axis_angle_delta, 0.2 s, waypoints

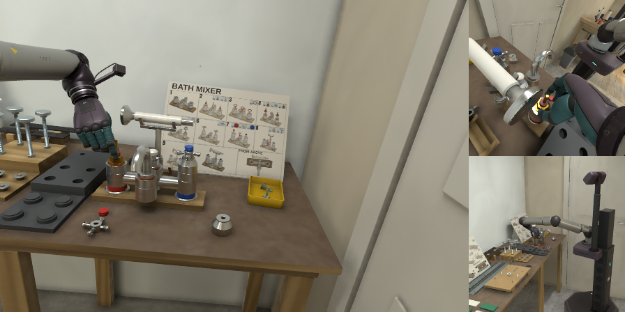R 585 165 127, 20 -30 -93, -77 -64 4, 20, tips 15 22 124, 15 71 125, 7 43 73, -10 40 66, -21 39 60. Base. Camera 35 -283 407, 90 23 -36, 29 -95 12

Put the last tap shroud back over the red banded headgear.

position: 0.0 0.0 2.8; gripper: 2.0; thumb: 0.0 -0.1 0.0; index: 0.0 0.0 0.0; middle: 0.0 0.0 0.1; ring: 0.0 0.0 -0.1; little: 0.0 0.0 0.0
base: 0.0 0.0 0.0
